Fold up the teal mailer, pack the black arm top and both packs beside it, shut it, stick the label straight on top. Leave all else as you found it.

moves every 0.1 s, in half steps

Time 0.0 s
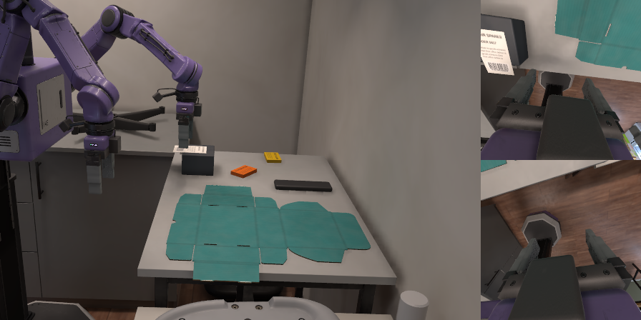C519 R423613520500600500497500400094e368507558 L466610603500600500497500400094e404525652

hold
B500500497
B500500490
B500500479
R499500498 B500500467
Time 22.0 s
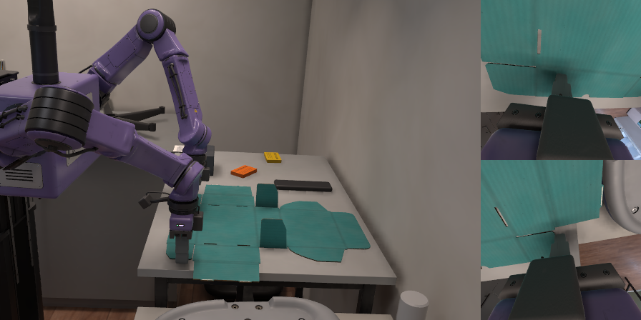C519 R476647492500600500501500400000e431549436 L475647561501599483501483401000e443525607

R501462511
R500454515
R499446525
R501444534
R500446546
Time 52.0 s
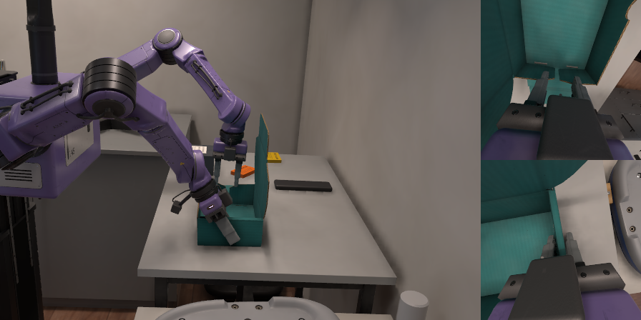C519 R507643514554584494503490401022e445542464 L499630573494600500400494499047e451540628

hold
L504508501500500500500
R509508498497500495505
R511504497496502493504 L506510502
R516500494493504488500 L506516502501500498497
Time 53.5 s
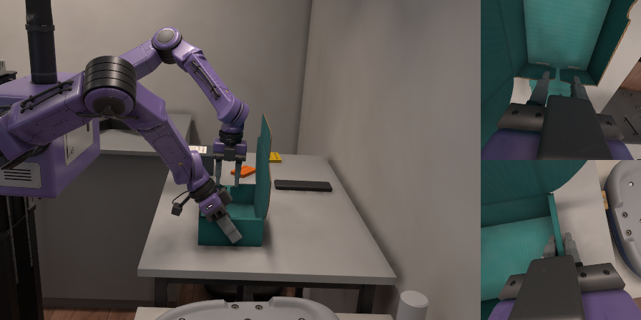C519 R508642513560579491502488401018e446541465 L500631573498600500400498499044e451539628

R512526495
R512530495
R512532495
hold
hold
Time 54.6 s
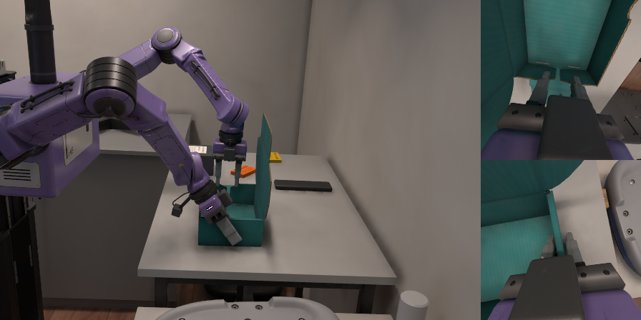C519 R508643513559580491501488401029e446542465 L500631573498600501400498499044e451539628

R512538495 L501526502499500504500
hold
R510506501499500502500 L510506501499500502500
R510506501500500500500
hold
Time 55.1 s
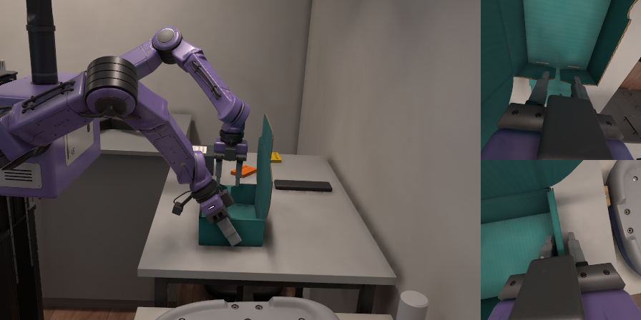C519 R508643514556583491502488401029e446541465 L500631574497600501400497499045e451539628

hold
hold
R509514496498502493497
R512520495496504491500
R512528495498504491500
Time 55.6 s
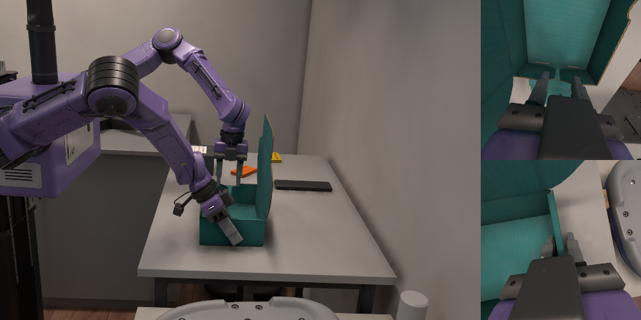C519 R509643513559580490501487401026e446541466 L500630574497600500400497499046e451539628

R511534497
R511538497
R509540496
R511540497
R512540495
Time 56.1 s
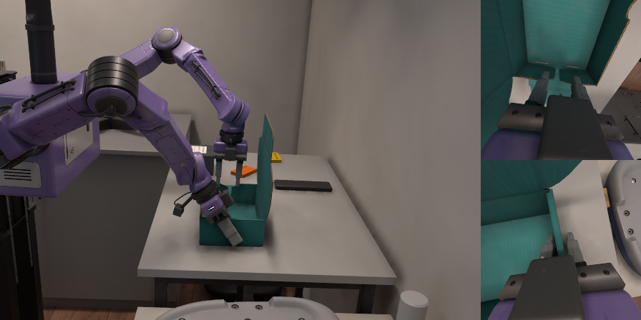C519 R508644513558581491501488401026e446542466 L500631574498600500400498499046e451539628

R508504500500500500500 L508504500
R508506500500500500500
hold
R509506498
hold
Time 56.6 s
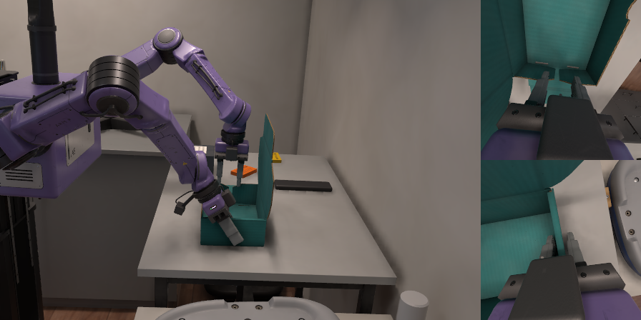C519 R509643514556582492502489401026e446541466 L501631574497600500400497499046e451539628

R507508496498502493500 L502492501500496500460
R510508494496502491500 L500468506500488500460
R512510493495504488500 L497452518501470498479
R512512493 L491456535501446498500
R509514496498502493500 L486474550501424498504
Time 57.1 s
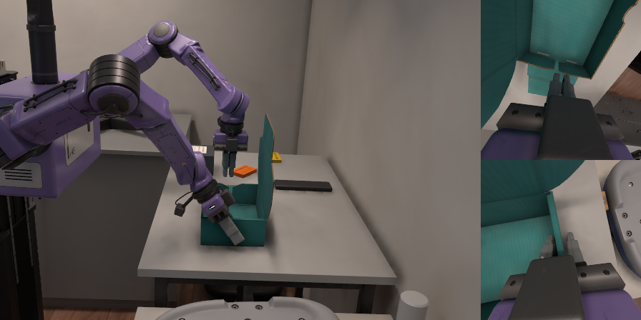C519 R509643513560580489500487401026e446541467 L499624577498600500402498481011e447535629

R509516496 L486492558501412498500e461464521
L488500561500408500505e462466519
L488504561502408501500e463468515
L489506563502408501500e464468509
L491508570502408499500e465470507
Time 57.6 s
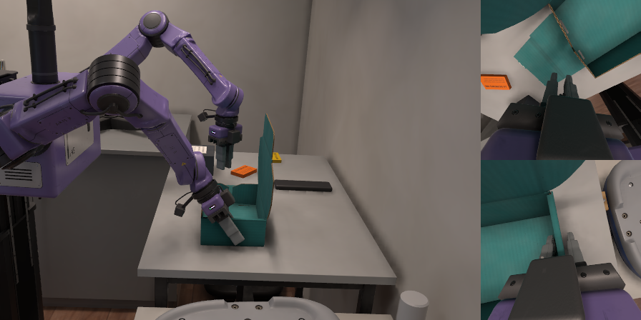C519 R509643513560580489500487401026e446541467 L496623588499600499429499430016e439527633

L496516584502406499493e468476510
L503526602500406500500
L510544617500410500488
L514564622500416500500
L515578604502432501500
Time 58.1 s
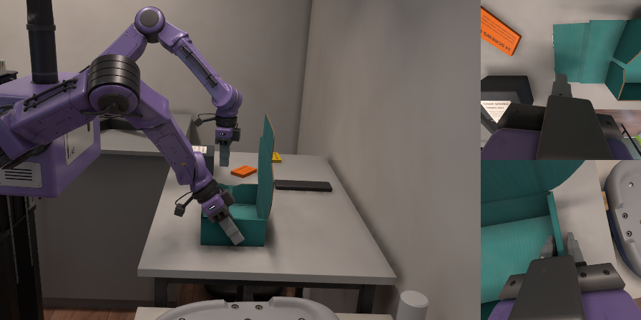C519 R509643513559580489500487401026e446541467 L496629609501600499485500401000e435525636

L511584567502456501500
L509572529
L506546508
L504522499500500500500
hold
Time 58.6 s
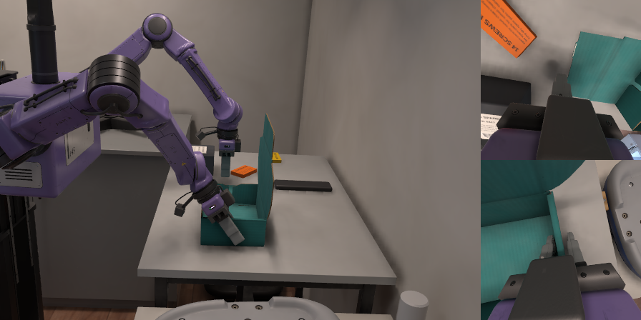C519 R509643513559580490500487401026e446541467 L497641617500600500505500400000e439529636

L502502499
hold
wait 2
L507504498
L509504498
hold
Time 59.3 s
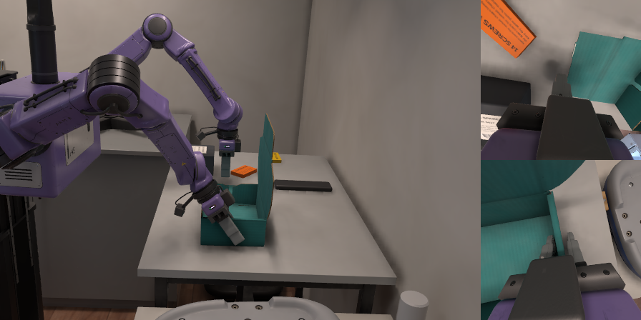C519 R509643513559580490500487401026e446541467 L498641617500600500505500400000e440529636

hold
hold
Le498504508
Le496516530
Le491532556
Le490546574
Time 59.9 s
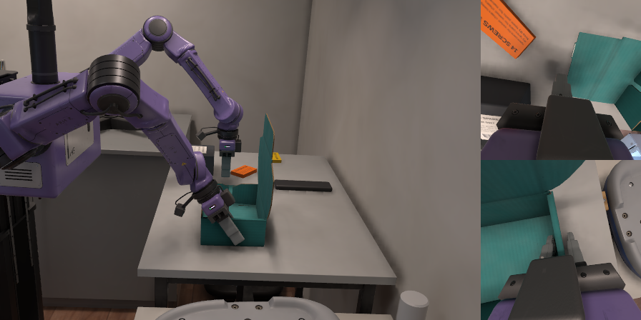C519 R509643513559580490500487401026e446541467 L498641617500600500504500400000e439531640

L504504499e489558580
L504502499e487566579
Le486574575
Le486572565
hold
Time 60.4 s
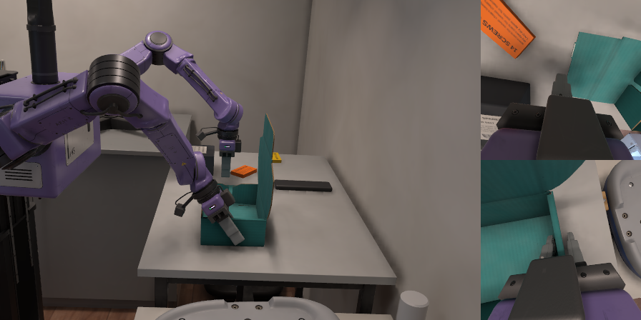C519 R509643513559580490501487401026e446541467 L498641617500600500505500400000e437544655

hold
hold
hold
hold
R507520496499502496490 L504522499e506512502
R507522496 L504538499
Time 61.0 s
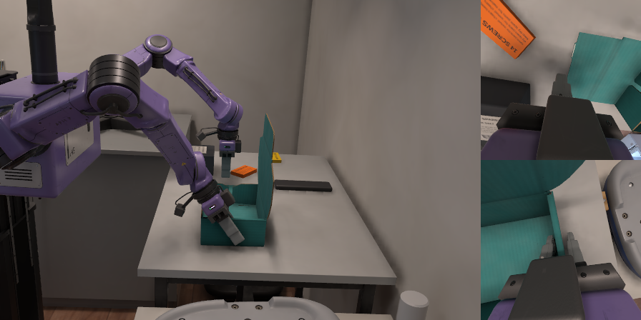C519 R510643513560580490501487401026e446541467 L498642617501600500505500400000e436547658

L504546499
L507538498
L506524493
L506514487
L506504487
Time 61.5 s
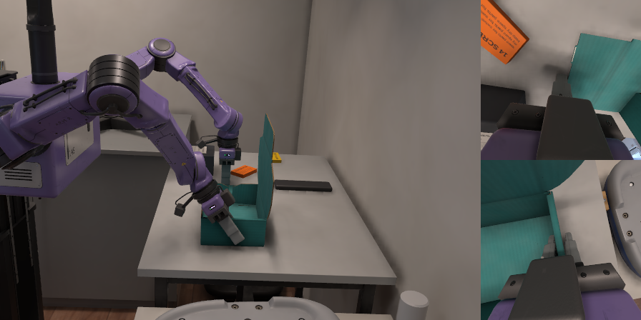C519 R510643514559580490500487401020e446541467 L498648616500600500505500400000e439550657

L506500487499500502500
L505490491
L504478493
L505464489
L506454485e489484501
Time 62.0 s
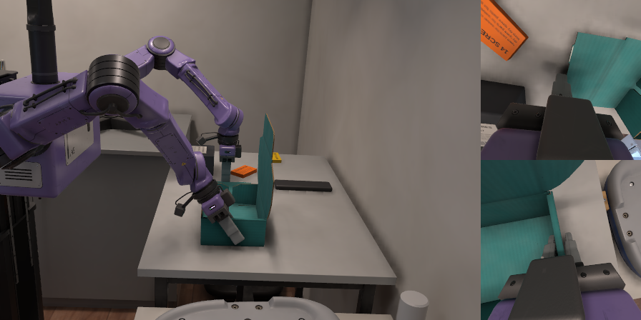C519 R510643514559580490500487401020e446541467 L498645615500600500505500400000e439548656

L507448475e490480497
L508442465e494476492
L508446448e501474482
L509454436
L508470424
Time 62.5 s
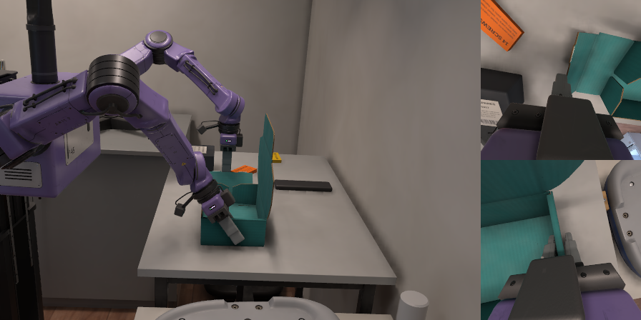C519 R509643514559580490500487401020e446541467 L498633607500600501505501400000e438544653

L510486418
R508522494 L508502424
L508516442
R508522494497502495500 L505526495e506510502
L502532552499502502500e486522538
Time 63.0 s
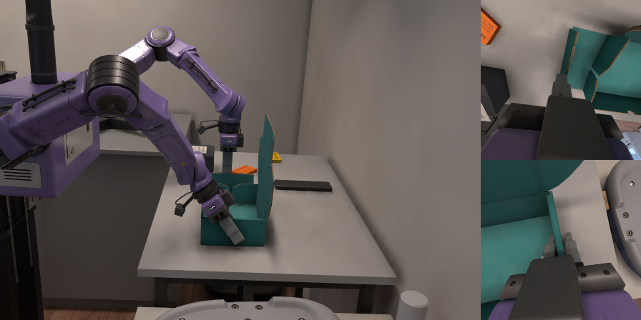C519 R509643513559580490500488401020e446541467 L499630596500600500505500400000e442540646

R507522496 L499542603e468534566
L497558624e462540571
L500578599e478544552
L501584565e494540529
L502564532e505528512
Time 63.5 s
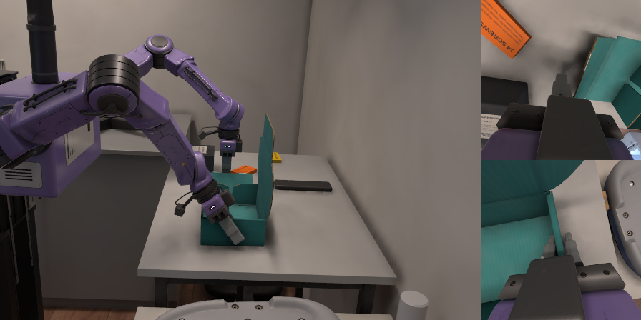C519 R509643513559580490500488401020e446541467 L498642616500600500504500400000e437547657

hold
hold
hold
hold
L504508485
R507522498 L505510468
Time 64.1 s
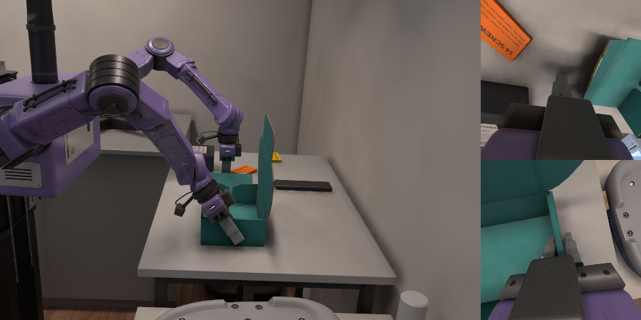C519 R509643513559580490500488401020e446541467 L498645616500600500504500400000e438549657

L504504447
L506494433
L508488425e528486460
L508488424e528488458
L508484432
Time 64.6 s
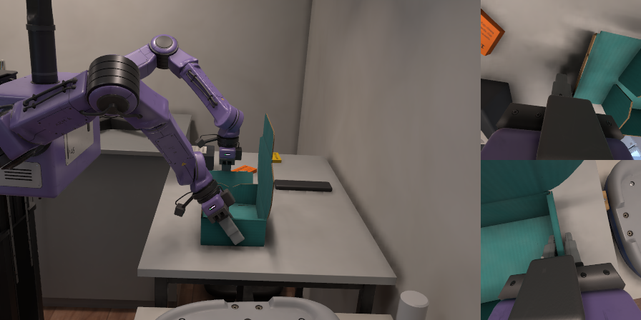C519 R509643514559580490500488401020e446541467 L498644605500600500504500400000e443547650

L508472440
L508460448
L507452452
L508448448
L508448440e505476468
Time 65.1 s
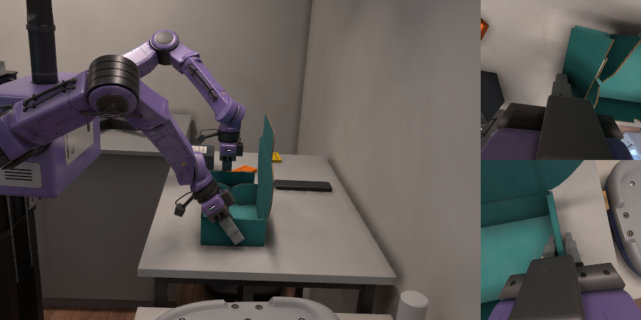C519 R509643514559580490500488401020e446541467 L499635593500600500504500400000e445542643

L508452432e508478463
L509460430e511482459
L508468440e509484465
L508476455499500498530e505488474
L513490468499500487500e500488485
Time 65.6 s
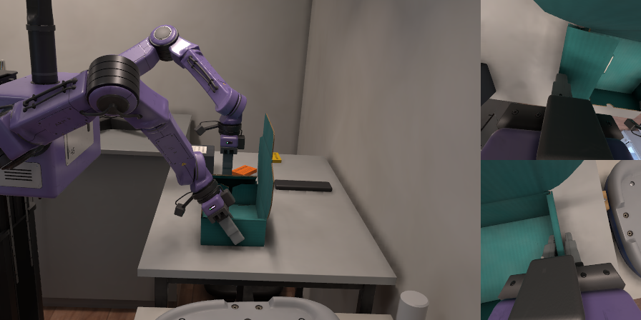C519 R509643514559580490500488401020e446541467 L499626581500600500504500400008e447538636

L517502476501500475540
L525516476502500461531
L530528473504498449532
L533544470504500441500e493464448
L533554470505500435492e501464419
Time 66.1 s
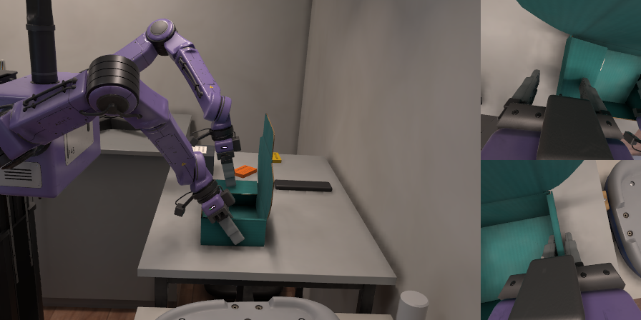C519 R509643514559580490500488401020e446541467 L503629575527596502505501400080e445532631

L529570491517500438500e512474389
L525574513529496446464e519490370
L519562522526496464500e520504396
L514542518518496480468
L509524511
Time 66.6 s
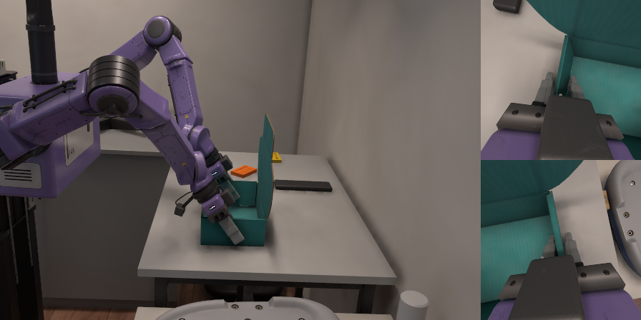C519 R509643514559580490500488401019e446541468 L507640575557581514508512401024e448530611

L506516508
L507516504
hold
hold
R505522495 L508514502504498499494
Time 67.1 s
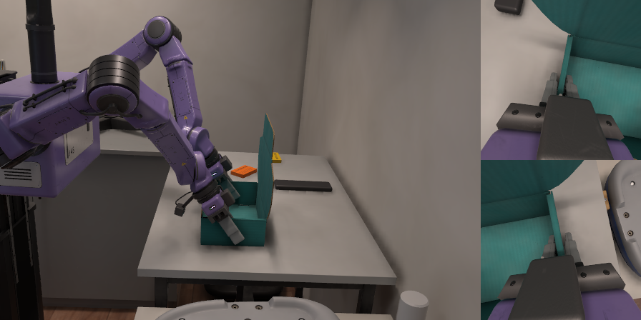C519 R509643514559580490500488401019e447541467 L507640576558581513507511401017e448530611

hold
hold
hold
hold
hold
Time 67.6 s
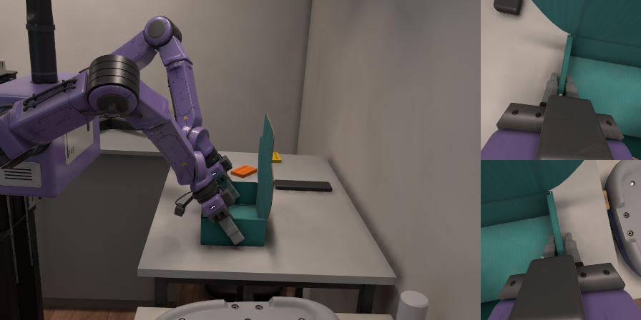C519 R509643514559580490500488401019e446541467 L507641576558580512506510401016e448530612

hold
hold
R505520495 L508518502
R507518496 L507524504506496502509
L507528504
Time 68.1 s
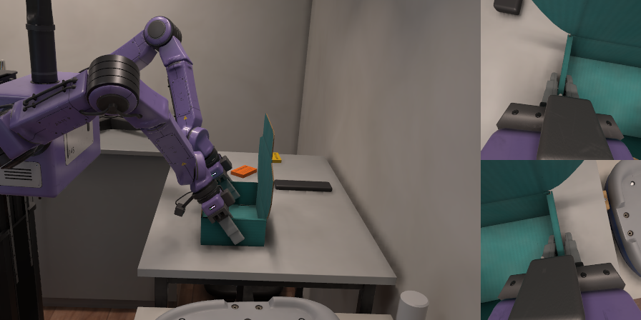C519 R509643514559580490500488401019e446541467 L507641576558580512507511401018e448530611

L508530502
L508528502504496499500
L508532502
L508532502
L508532502505496497510
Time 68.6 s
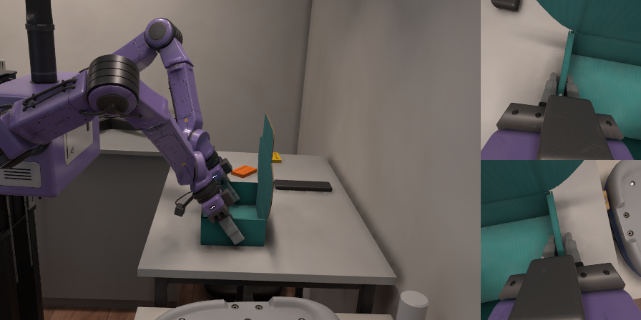C519 R509643514559580490500488401019e447541467 L506643576557581513507511401019e449531610

L510530503
L510526503
L510526503504498495500
hold
L510528503
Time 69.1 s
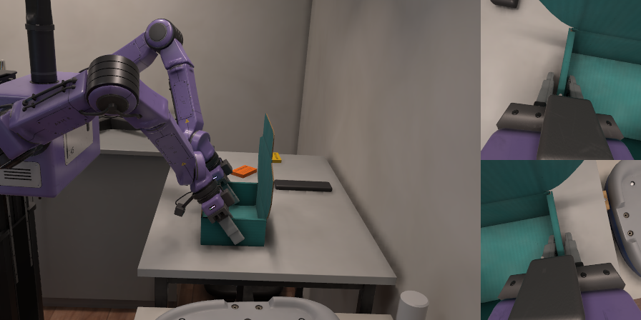C519 R509643514559580490500488401019e447541467 L506644576556582514507512401028e449532610

R507518496497502495510 L512530503504498493497
R507516496497502495507
R507514496 L512530503
hold
hold
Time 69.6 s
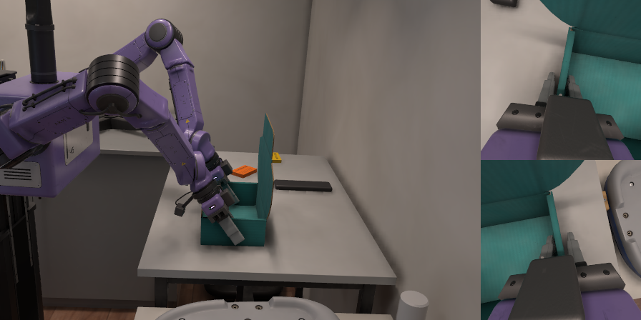C519 R510643514560580490500487401026e447541468 L506644576555583514507512401025e449532610

L512518503
L512508503
hold
L512508503
hold
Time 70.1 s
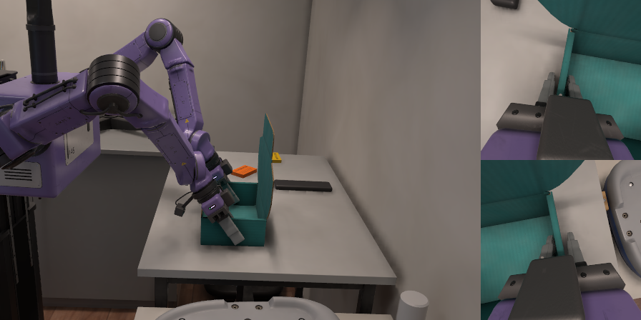C519 R510643514560580490500487401026e446541468 L506643576556582514507512401025e449531610

hold
hold
L508520500
L508528500
L508534500
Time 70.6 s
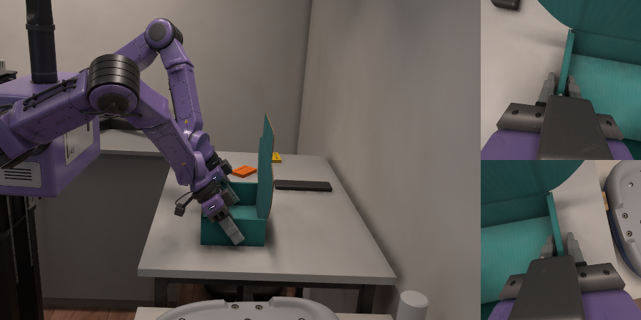C519 R510643514560579489500487401026e447541468 L506643576557581514507512401025e449531609

L508538500
hold
L510536503
R505516497
L512534503
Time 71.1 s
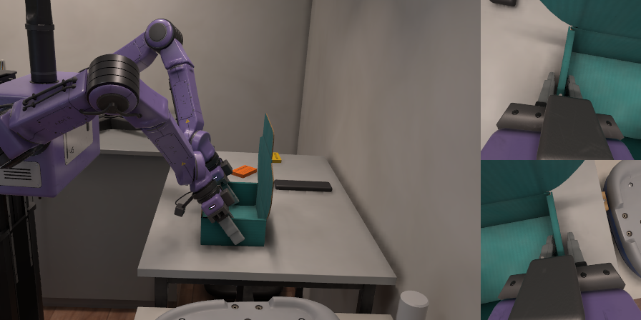C519 R510643514560579489500487401026e447541468 L506644576555583513506512401025e449532610

hold
hold
R505506495499502498504 L512508503505496489504
R503494497499502502500 L512484503504496495500e491492502
R495466496504502522500e479478478 L503452503498496514500e477478539
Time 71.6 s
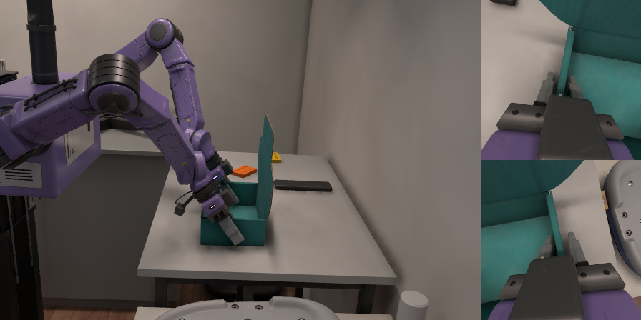C519 R509643513558580489500487401030e446541468 L506643576554583513507511401029e449531610

R485430500510500546500e469474454 L494418500489496539500e470480587
R474392503517500567500e465478437 L478386496479498561500e469490620
R463376506519496574500e470492436 L465374499473502569519e472508625
R454398496517490559500 L459404522476504556500e470512610
R448434478510484538500 L454446556484504537526e461510599
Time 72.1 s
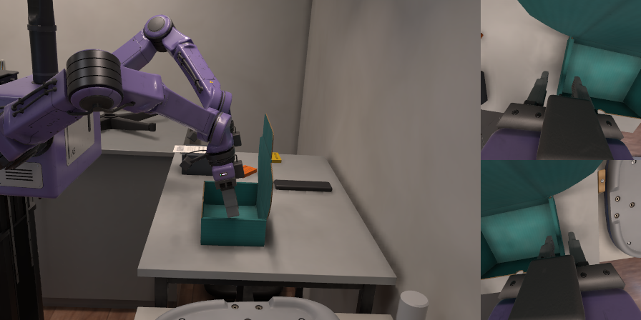C519 R503623513522597499505498400030e440537457 L502623577519598502505501400062e443530631

R435462455502478521500 L447482595494502521500e447508602
R425470442498474514500 L445494626498500514507e435514609
R414468437496472514500 L469498645499500512500e438528605
R410468434496470514500 L505500651499500512500e453540589
R413470433496470514500 L547502646498500514500e479546561
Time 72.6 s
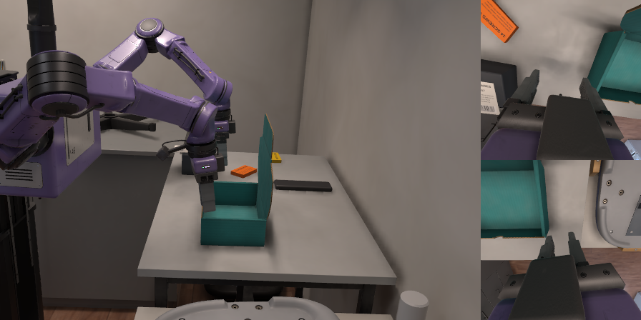C519 R488616502513599501523498403030e429537443 L496621603510599500505499400082e432534651

R415470431496470514500 L579502636500500515500e508544531
R415472431496470514500 L608496612501500513500e543540495
R413472431494472513500 L630490587501500511500e570538463
R411476430494476513500 L648486559501500511500e594544430
R413480431495480511500 L653484538500500508500
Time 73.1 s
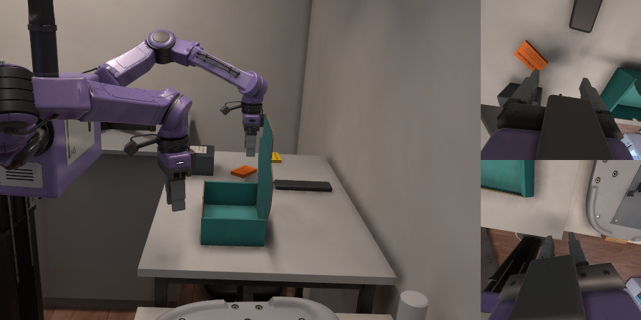C519 R470611488505600500541498409030e413540428 L520620623501600500505500400082e440542650

R427488441498486508500 L635490520
R442494455 L605494510
R464498474 L561498504
hold
R492500498
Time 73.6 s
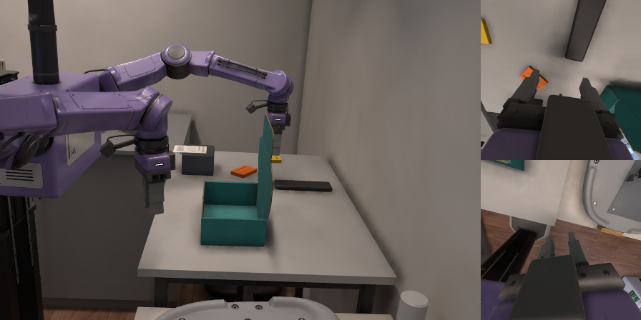C519 R461609480503600500545498411030e402547420 L536619625499600500505500400082e454552636

L503500503
hold
hold
hold
hold
hold
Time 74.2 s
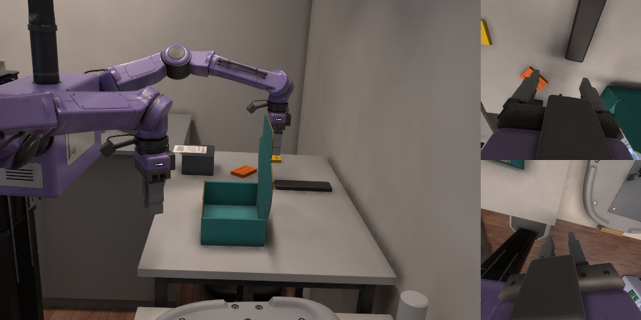C519 R461609481502600499545498411030e402547420 L537619625500600500505500400082e454552636

R496498499 L498500499
R492498498 L496500501
R490496497 L496498501
L496498501
hold
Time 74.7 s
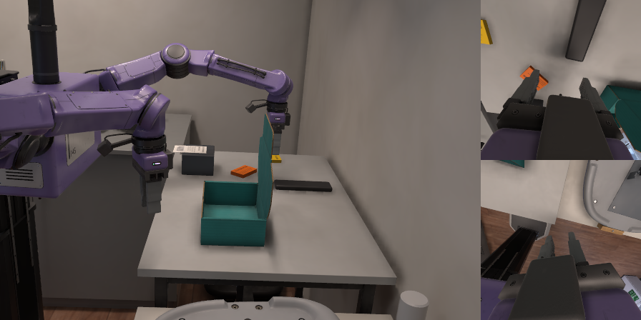C519 R460609480503600499545498411030e401548420 L536619625500600500505500400082e454551636

hold
hold
B502500499
B512500496
B528500492
B544499487
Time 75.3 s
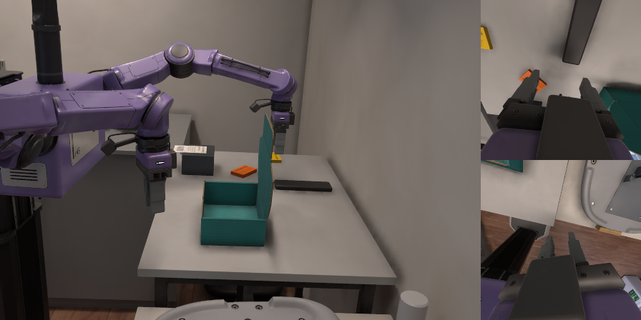C519 R464608479503600499544498410030e404548419 L542618623501600500504500400082e459551635

B550499485
B547499486
B534500492
B517500496
R485494502
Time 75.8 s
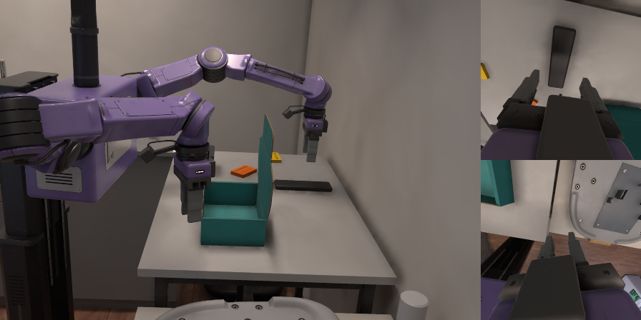C519 R482610474502600499541499409030e419548417 L565620615499600500500500400082e482551631

hold
hold
hold
hold
hold
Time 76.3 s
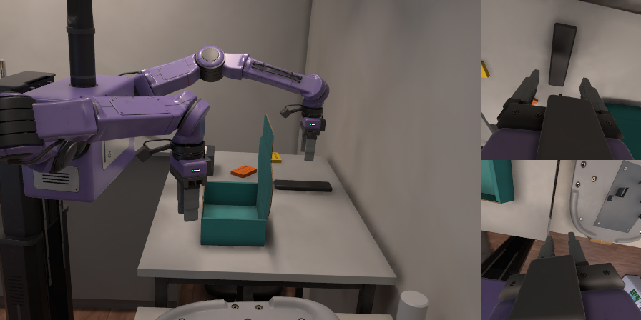C519 R480609474502600499541498409030e418548417 L563619615500600500500500400082e481551631

hold
hold
hold
hold
L501526502
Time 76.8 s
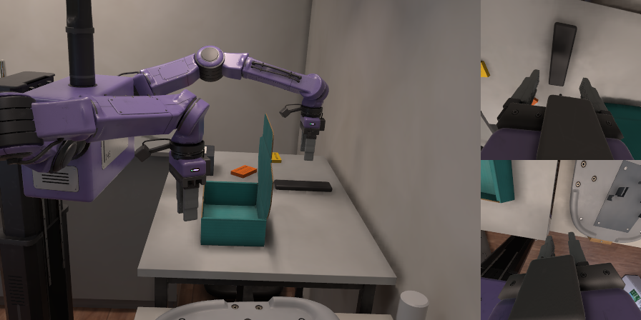C519 R480609474502600499541498409030e418548417 L563619615500600500500500400082e481551631

L500550506
L499566510
L502562509
L502542507
hold
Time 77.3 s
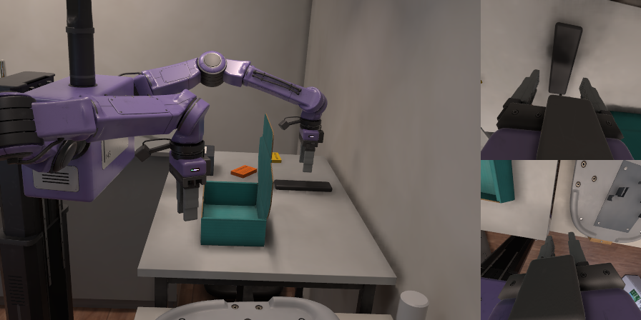C519 R480609475502600499541498409030e418548417 L563629617500600500500500400082e482555631

hold
L498500499
hold
hold
L494524498
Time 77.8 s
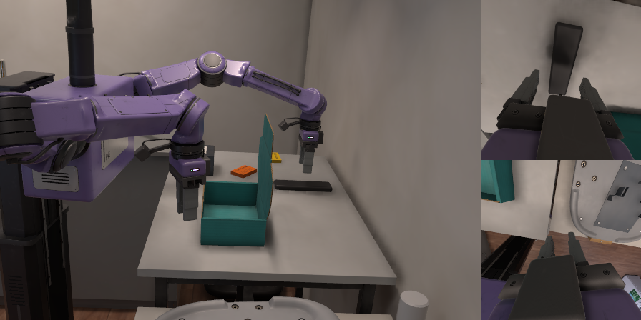C519 R480609474502600499541498409030e418548417 L563630617500600500500500400082e482556631

L489548495500498500500
L487580494
L491594495500496500500
L497580497
L499556498e504528501
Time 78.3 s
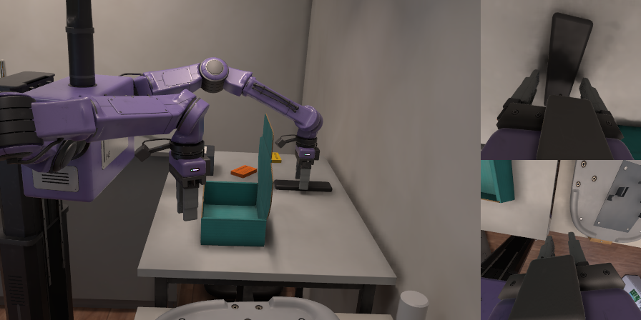C519 R480609474502600499541498409030e418548417 L561644616499600500502500400082e484560631

L501526498
L498510499501500498471
L500502500
hold
hold
L500496500
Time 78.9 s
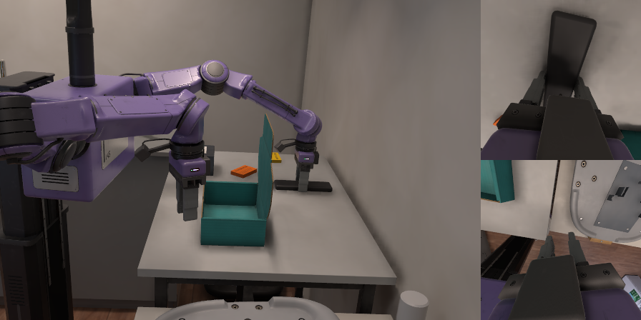C519 R480609474502600499541498409030e418548417 L561647616500600500502500400057e484562631

L500470500
L500438500
L496396499500502500500
L487376501499506502500
L456380502499518502500e455432542
